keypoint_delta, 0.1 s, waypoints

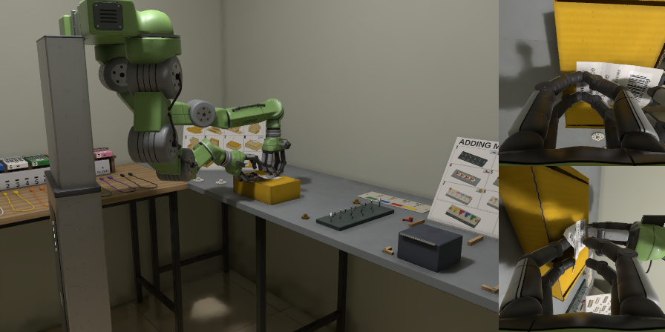R 22 401 1713, 71 42 56, 33 -91 26, 19, tips 18 -23 146, 18 12 144, -18 13 143, -18 -20 146. L 94 424 1769, 1 100 0, -78 1 -62, 0, tips 18 5 145, 18 -4 145, -18 -5 145, -18 5 145. Base. Camera 510, 0 22 98, 100 1 0

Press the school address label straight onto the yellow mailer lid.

R489497492501498501498506499t500504498i500500500m500501501r500500499 L500514500496500499496501499t500477488i500530481m500528482r500470482 B500500500
